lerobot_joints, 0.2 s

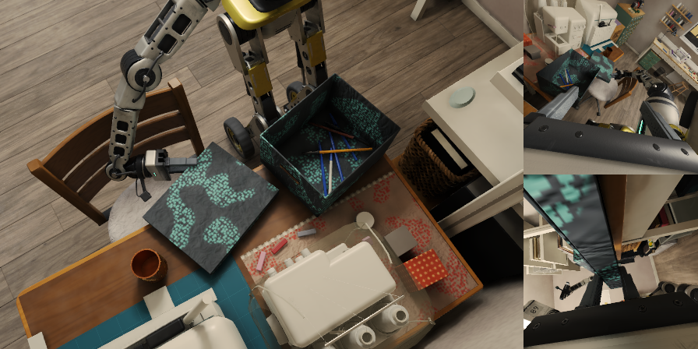R joints 16 65 -80 32 26 108 -55, 287 -482 13, 52 85 1, 2 0 -100, 30. L joints 80 34 -17 134 -70 89 45, 255 53 458, 16 -84 -51, -89 -35 29, 110. Torso joints 393. Camera 752 -566 1063, -30 20 -93, 54 84 0
{"right_j1.pos": 16.3, "right_j2.pos": 65.0, "right_j3.pos": -80.3, "right_j4.pos": 31.6, "right_j5.pos": 25.7, "right_j6.pos": 108.2, "right_j7.pos": -55.0, "right_grip.pos": 27, "left_j1.pos": 79.6, "left_j2.pos": 34.1, "left_j3.pos": -16.5, "left_j4.pos": 133.9, "left_j5.pos": -70.1, "left_j6.pos": 88.6, "left_j7.pos": 45.3, "left_grip.pos": 100, "t1.pos": 393.3}

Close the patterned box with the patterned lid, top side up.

{"right_j1.pos": 16.3, "right_j2.pos": 65.3, "right_j3.pos": -80.3, "right_j4.pos": 32.1, "right_j5.pos": 25.7, "right_j6.pos": 108.0, "right_j7.pos": -55.0, "right_grip.pos": 18, "left_j1.pos": 79.8, "left_j2.pos": 34.0, "left_j3.pos": -16.6, "left_j4.pos": 133.7, "left_j5.pos": -70.1, "left_j6.pos": 88.7, "left_j7.pos": 45.4, "left_grip.pos": 100, "t1.pos": 393.4}
